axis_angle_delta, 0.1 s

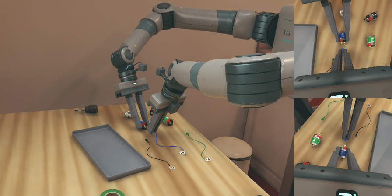R 579 -191 20, -22 45 -86, 90 43 0, 27. L 557 -134 26, 19 -38 -91, -90 -44 0, 8. Camera 874 787 506, -28 -89 -35, -96 28 6

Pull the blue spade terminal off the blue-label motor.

right position: 0.0 0.0 0.0; rotation: -0.09 -1.00 -0.03 0.1; gripper: 1.7
left position: -0.1 0.1 0.9; rotation: 0.39 0.65 -0.65 0.8; gripper: 0.0
